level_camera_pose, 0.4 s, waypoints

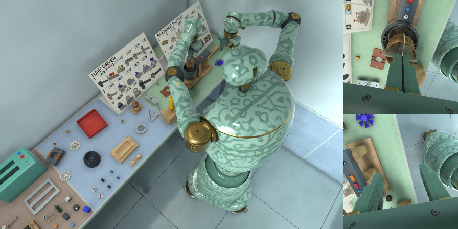R 270 983 973, 1 100 0, 73 0 -68, 58. L 70 996 960, -1 100 -1, 75 0 -66, 1. Base. Camera 2029, -3 86 50, 100 4 0
R568746493501600500573500432058 L518749490499600499575500434001 B500500500

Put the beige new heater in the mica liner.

L517763490500600500575500434000
